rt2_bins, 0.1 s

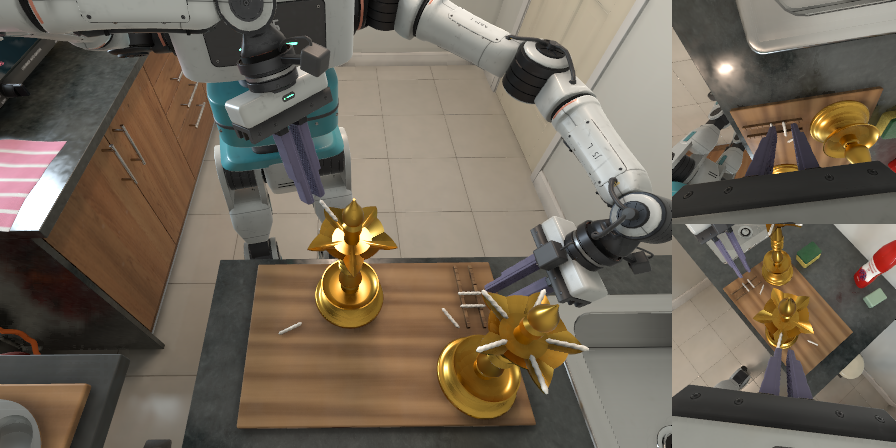R 410 23 255, 29 17 -94, 50 -86 0, 10. L 562 325 62, -9 -43 -90, 98 -21 0, 27. Base. Camera 781 -15 675, -58 12 -81, 21 98 -1

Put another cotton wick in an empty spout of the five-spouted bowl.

0 136 117 117 132 124 150 225 128 128 128 128 128 128 201 128 128 128
